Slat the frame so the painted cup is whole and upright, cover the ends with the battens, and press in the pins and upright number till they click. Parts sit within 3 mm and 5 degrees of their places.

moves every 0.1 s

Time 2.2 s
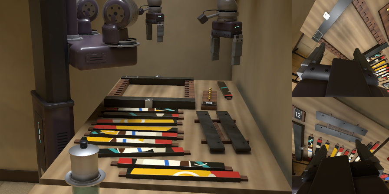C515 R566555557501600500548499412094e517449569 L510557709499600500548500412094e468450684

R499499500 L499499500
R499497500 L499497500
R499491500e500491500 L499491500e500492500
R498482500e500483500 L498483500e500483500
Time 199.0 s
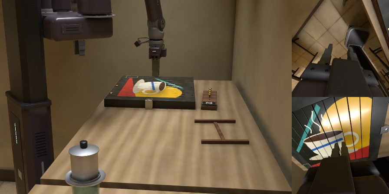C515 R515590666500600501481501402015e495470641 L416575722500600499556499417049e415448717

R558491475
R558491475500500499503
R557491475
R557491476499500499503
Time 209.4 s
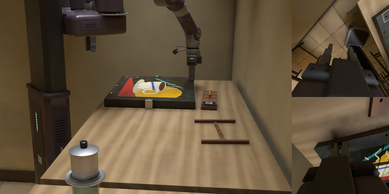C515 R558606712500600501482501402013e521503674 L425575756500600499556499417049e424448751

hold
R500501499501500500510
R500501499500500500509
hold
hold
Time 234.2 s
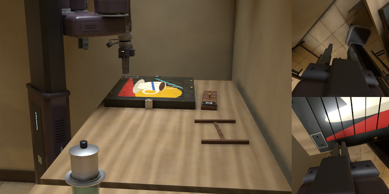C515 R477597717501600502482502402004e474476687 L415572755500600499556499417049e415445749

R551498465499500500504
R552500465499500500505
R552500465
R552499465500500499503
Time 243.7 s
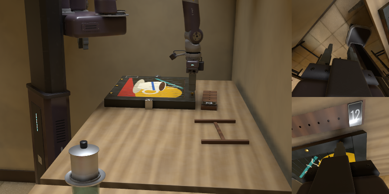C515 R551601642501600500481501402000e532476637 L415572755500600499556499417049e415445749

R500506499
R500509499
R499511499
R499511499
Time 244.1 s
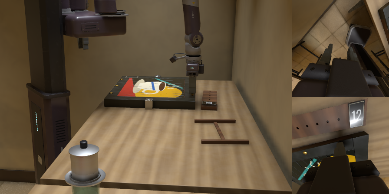C515 R551604642502600500481501402000e533479637 L415572755500600499556499417049e415445749

R499512499
R500511500
hold
hold
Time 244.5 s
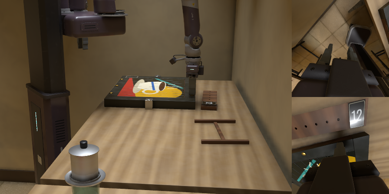C515 R551605642502600500481501402000e533481637 L414572755500600499556499417049e415445749

hold
R499503500
R500495499500500501510
R504483495500500501508
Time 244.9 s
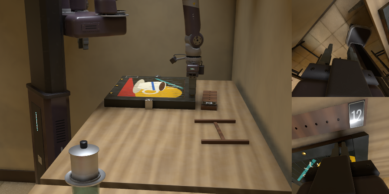C515 R552604642501600500482500402010e533480637 L415572755500600499556499417049e415445749

R510472488501500500520
R520479477
R530492468500500500533
R530499468
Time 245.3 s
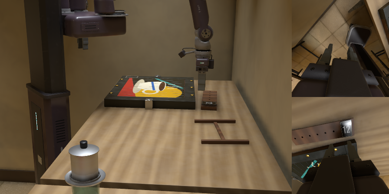C515 R561597631501600501482501402044e534475629 L415572755500600499556499417049e415445749

R526500474500500500505
R517500482
R509499489
R503499495
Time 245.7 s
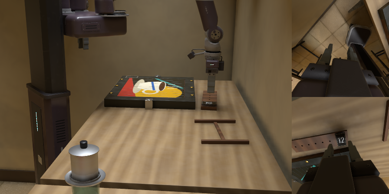C515 R568597624501600501482501402049e537477622 L415572755500600499556499417049e415445749

hold
hold
hold
hold
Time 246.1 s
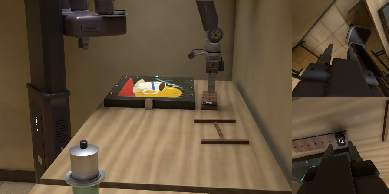C515 R568597624501600501482501402049e537477622 L415572755500600499556499417049e415445749

hold
hold
R496507500
R494516500499500499500
R496523500
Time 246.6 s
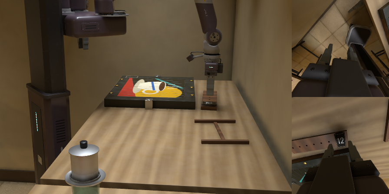C515 R567601624501600500482500402049e537480623 L415572755500600499556499417049e415445749

R498525500
R499521499
R499515499500500500500
R499508499
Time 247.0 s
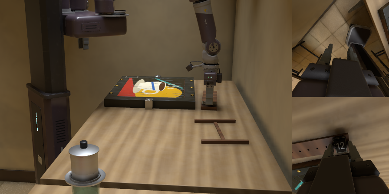C515 R567610624501600500482500402049e539489623 L415572755500600499556499417049e415445749

R499504500
hold
hold
R500499499500500500460
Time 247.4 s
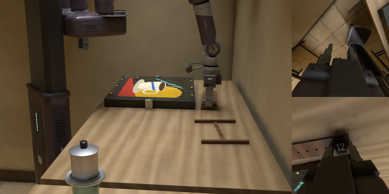C515 R567611624501600500482500402049e539490623 L415572755500600499556499417049e415445749

R500499499500500500460
R499499500500500500460
R499499500500500500490
R499499499500500500490
R499499499500500500490
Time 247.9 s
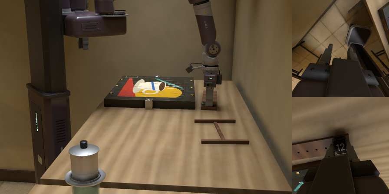C515 R567611624501600500481500402039e539490623 L415572755500600499556499417049e415445749

hold
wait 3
R499493500
R498484501
R495471505
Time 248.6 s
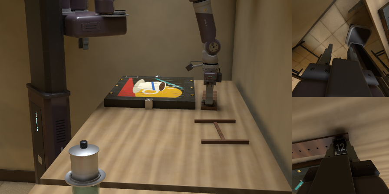C515 R567608625501600500481500402039e538487623 L415572755500600499556499417049e415445749

R489464512
R477473527500499500500
R466486542
R461495549500499501500
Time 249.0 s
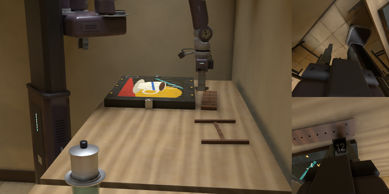C515 R558597636502600499482500402039e533474632 L415572755500600499556499417049e415445749

R460498550
R459500550501499501500
R459500550
R459500550501498501500
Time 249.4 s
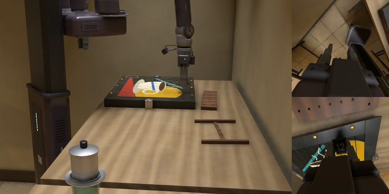C515 R541597659501600499484500401039e524472651 L415572755500600499556499417049e415445749

R459500550
R459500549501499500500e466502536 Le500500502
R459500550e465503534
R460500550501499501500e466504533
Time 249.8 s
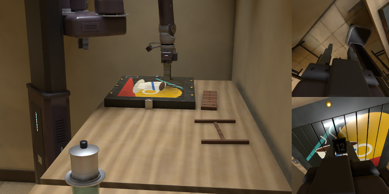C515 R524597682502600500486500401039e510473667 L415572755500600499556499417049e415445750

R460500549501499501500e466505530 Le500500500
R460500550501499501500e465506527 Le500500502
R459500551501499501500
R460500550501499501500
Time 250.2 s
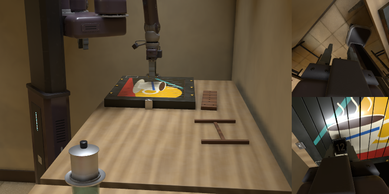C515 R506597704501600500487500401039e495475680 L415572755500600499556499417049e415445750

R460500550501499501500
R461500549501499501500
R463499547
R469499538501499500500
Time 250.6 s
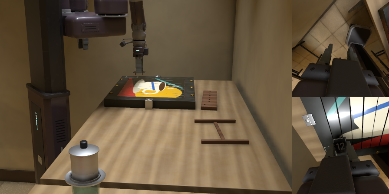C515 R490597726501600500489500401039e482481689 L415572755500600499556499417049e415445750

R476500530
R483500521
R488499514501499501500
R493499508
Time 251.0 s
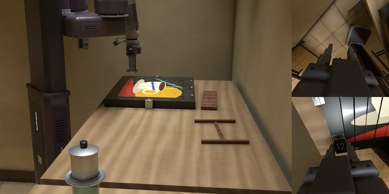C515 R482597737501600500490500401039e476486692 L415572755500600499556499417049e415445750

hold
hold
hold
hold
hold
R500499498
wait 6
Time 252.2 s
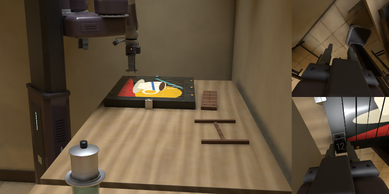C515 R481597737500600500490500400039e476487692 L415572755500600499556499417049e415445750

R500503499501501501500
R501507499
R501509499
R500509498
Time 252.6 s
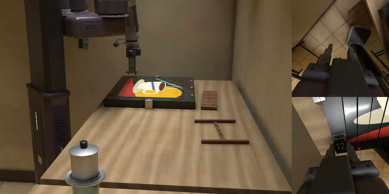C515 R482600737499600501489501401039e477489693 L415572755500600499556499417049e415445750

R500507499
R500505499
R500504499
R499504498
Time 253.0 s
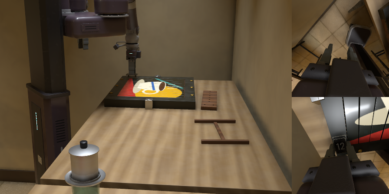C515 R482603738499600501489501401039e477492693 L415572755500600499556499417049e415445750

hold
R500500499
hold
hold
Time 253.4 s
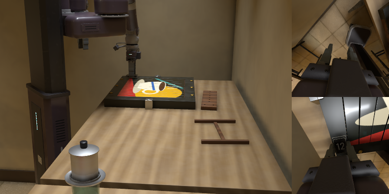C515 R482604737499600501489501401039e477493693 L415572755500600499556499417049e415445750

R500501499
R500503499
R500503499
R500501498500500500510
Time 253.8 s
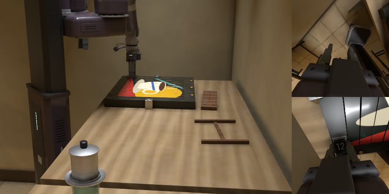C515 R482605738499600501489501401039e477494693 L415572755500600499556499417049e415445750

R500500498500500500509
hold
hold
R499497499
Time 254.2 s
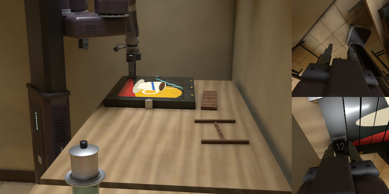C515 R482606737499600501489501401048e477494693 L415572755500600499556499417049e415445750

R499491499
R500485499
R500489499
R500496498
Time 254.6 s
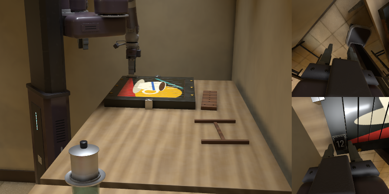C515 R482602737499600501489501401048e477490693 L415572755500600499556499417049e415445750

hold
R500499499500500500460
R500499499501500500460
R500499499501500500460
